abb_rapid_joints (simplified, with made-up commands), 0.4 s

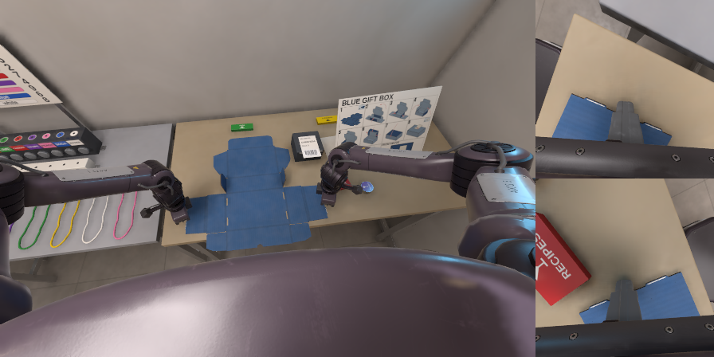R joints 58 46 -100 83 -59 -24 56, 420 -286 14, 0 -13 -99, -93 35 -4, 0. L joints 73 40 -123 84 -50 -14 65, 425 280 14, 0 13 -99, 94 34 4, 0. Torso joints 930. Base. Camera 123 -10 773, 49 -6 -87, -13 -99 0
T_ROB_R: MoveAbsJ [58.0,46.0,-99.6,83.0,-58.5,-23.8,55.7], v10, fine, tool0;
T_ROB_R: g_MoveTo 0.0;
T_ROB_L: MoveAbsJ [73.2,40.0,-123.5,83.8,-49.8,-13.6,65.2], v10, fine, tool0;
T_ROB_L: g_MoveTo 0.0;
Set_torso [929.7];
Set_base [0.0,0.0,0.0];

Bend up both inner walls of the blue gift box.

T_ROB_R: MoveAbsJ [60.6,47.1,-97.4,88.8,-63.7,-23.8,60.0], v100, fine, tool0;
T_ROB_L: MoveAbsJ [77.8,41.2,-122.9,90.1,-53.3,-13.3,68.7], v100, fine, tool0;
T_ROB_L: g_MoveTo 0.5;
Set_base [-0.1,-0.1,0.0];
